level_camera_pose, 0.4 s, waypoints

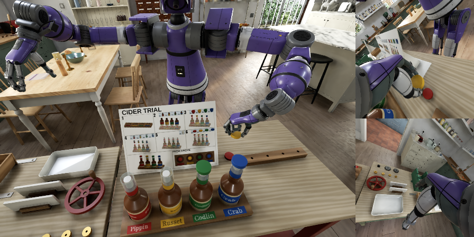R -518 233 537, 0 100 0, -36 0 -93, 96, tips 15 -12 123, 21 106 124, 4 106 125, -13 107 122. L 241 494 508, 0 100 0, 91 0 -41, 38, tips 15 -20 124, 24 -72 125, 6 -73 125, -10 -42 56. Base. Camera 643, -2 62 78, 100 4 0
R370558384500600500464500407096t500500500i500500500m500500500r500500500 L560623377500600500591500459038t500500500i500500500m500500500r500500500 B500500500

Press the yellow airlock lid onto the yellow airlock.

L534607356500600500596500471023t501480495i498510497m500511497r500501500
